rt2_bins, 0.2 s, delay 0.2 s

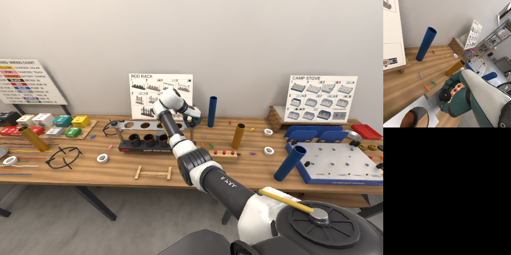R 594 -324 250, 1 -1 -100, -6 -100 0, 29, tips 14 24 125, 24 68 126, 6 68 126, -10 42 56, -22 42 51. Base. Head -28 42. Camera 67 -42 763, 66 -35 -67, -47 -88 0

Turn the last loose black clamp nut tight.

0 128 128 128 127 127 206 161 128 128 128 128 128 128 128 129 128 128 126 130 128 127 129 128 128 128 128 128
